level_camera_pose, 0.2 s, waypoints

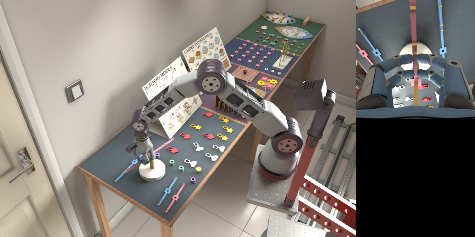R -160 1151 1053, 0 100 1, -69 0 73, 4, tips 18 -11 130, 18 9 130, -18 10 130, -18 -10 130. Base. Camera 2047, 0 64 76, 100 0 0
R460788513500600501431500573004t500500500i500500500m500500500r500500500 B500500500

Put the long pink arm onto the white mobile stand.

R460788513500600501431500573007t500498500i500501500m500501500r500499500
